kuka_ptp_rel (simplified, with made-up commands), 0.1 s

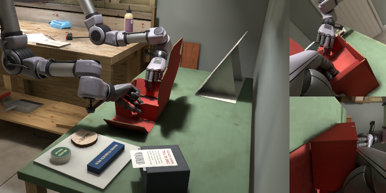R joints 6 4 92 63 -63 -129, 546 -134 45, 79 22 -57, -20 97 11, 14, tips 15 32 124, 22 61 125, 5 61 125, -11 40 66, -27 37 59. L joints 23 -3 78 47 -95 -80, 513 98 49, 2 -21 -98, -3 98 -21, 19, tips 15 -34 124, 22 -68 125, 5 -67 125, -12 -42 59, -27 -38 55. Torso joints 694. Base. Camera 876 -1056 515, -29 87 -39, 94 34 5

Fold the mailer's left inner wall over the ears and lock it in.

R: PTP_REL {A1 0.01, A2 0.01, A3 -0.55, A4 0.26, A5 0.24, A6 -0.55}
R: GRIP(13.5)
L: GRIP(3.6)
L: SET_thumb({thumb_x 0.0, thumb_y 2.5, thumb_z 0.5})
L: SET_index({index_x 0.0, index_y -1.5, index_z 0.4})
L: SET_middle({middle_x 0.0, middle_y -1.0, middle_z 0.3})
L: SET_little({little_x -0.1, little_y -0.8, little_z -1.3})
